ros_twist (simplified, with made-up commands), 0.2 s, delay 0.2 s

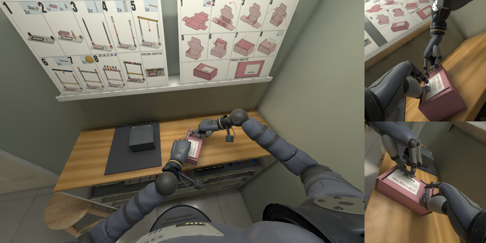R 473 -172 873, 4 11 -99, 46 88 12, 0, tips 33 78 94, 29 111 121, 5 40 64, -9 38 59, -22 38 55. L 416 -83 894, 55 -29 -78, -70 36 -62, 0, tips 9 -38 123, 16 -55 126, 7 -44 74, -10 -40 66, -21 -39 60. Base. Head -9 49. Camera 125 -9 1422, 65 -10 -75, -15 -99 0

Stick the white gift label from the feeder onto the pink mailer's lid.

right_twist: {linear: {x: 0.000, y: 0.000, z: 0.000}, angular: {x: 0.00, y: 0.00, z: 0.00}}
right_gripper: {position: 0.000}
right_thumb: {thumb_x: 0.000, thumb_y: 0.000, thumb_z: 0.000}
right_index: {index_x: 0.000, index_y: 0.000, index_z: 0.000}
right_middle: {middle_x: 0.000, middle_y: 0.000, middle_z: 0.000}
right_ring: {ring_x: 0.000, ring_y: 0.000, ring_z: 0.000}
right_little: {little_x: 0.000, little_y: 0.000, little_z: 0.000}
left_twist: {linear: {x: -0.034, y: -0.064, z: 0.004}, angular: {x: 0.00, y: 0.00, z: 0.00}}
left_gripper: {position: 0.011}
left_thumb: {thumb_x: 0.019, thumb_y: -0.001, thumb_z: 0.003}
left_index: {index_x: 0.000, index_y: 0.000, index_z: 0.000}
left_middle: {middle_x: 0.000, middle_y: 0.000, middle_z: 0.000}
left_ring: {ring_x: 0.000, ring_y: 0.000, ring_z: 0.000}
left_little: {little_x: 0.000, little_y: 0.000, little_z: 0.000}
cmd_vel: {linear: {x: 0.000, y: 0.000}, angular: {z: 0.00}}
head: {pan: 0.00, tilt: 0.00}
